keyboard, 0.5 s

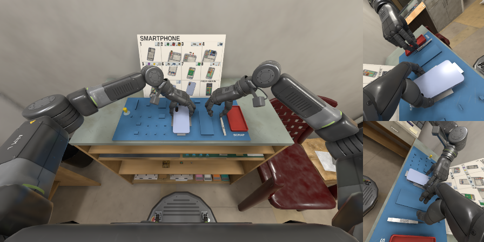R 149 411 355, 0 100 0, -97 0 26, 26, tips 15 26 124, 24 67 125, 6 68 125, -10 40 66, -22 39 60. L 0 458 394, 1 100 0, -100 1 0, 70, tips 15 -4 125, 23 -89 125, 6 -89 125, -10 -42 58, -21 -41 53. Base. Head 0 50. Camera 493, 0 79 61, 100 0 0

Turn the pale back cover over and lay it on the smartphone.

L> d1 f2 w1 k4 x15
